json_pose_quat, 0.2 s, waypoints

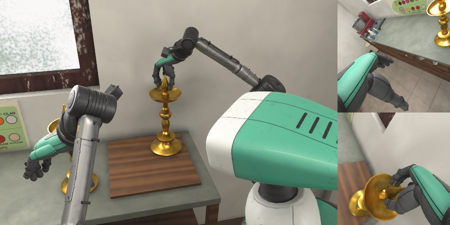R 529 -465 1084, 0 0 -100, 93 -37 0, 37, tips 15 21 124, 24 72 125, 6 73 125, -10 40 66, -22 40 59. L 520 134 1137, 0 0 -100, -100 0 0, 96, tips 15 12 123, 21 -106 124, 4 -106 125, -13 -107 122, -28 -104 102. Base. Camera 143 514 1568, 31 -81 -50, -94 -35 -1
{"right": {"position": [0.529, -0.465, 1.084], "rotation": [0.001, -0.827, -0.562, 0.001], "gripper": 0.037, "thumb": [0.015, 0.021, 0.124], "index": [0.024, 0.072, 0.125], "middle": [0.006, 0.073, 0.125], "ring": [-0.010, 0.040, 0.066], "little": [-0.022, 0.040, 0.059]}, "left": {"position": [0.520, 0.134, 1.137], "rotation": [0.001, -0.707, 0.707, 0.002], "gripper": 0.096, "thumb": [0.015, 0.012, 0.123], "index": [0.021, -0.106, 0.124], "middle": [0.004, -0.106, 0.125], "ring": [-0.013, -0.107, 0.122], "little": [-0.028, -0.104, 0.102]}, "base": [0.000, 0.000, 0.000]}

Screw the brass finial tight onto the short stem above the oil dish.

{"right": {"position": [0.528, -0.465, 1.084], "rotation": [0.002, -0.837, -0.547, 0.001], "gripper": 0.028, "thumb": [0.015, 0.026, 0.124], "index": [0.024, 0.068, 0.125], "middle": [0.006, 0.069, 0.125]}, "left": {"position": [0.520, 0.133, 1.137]}}
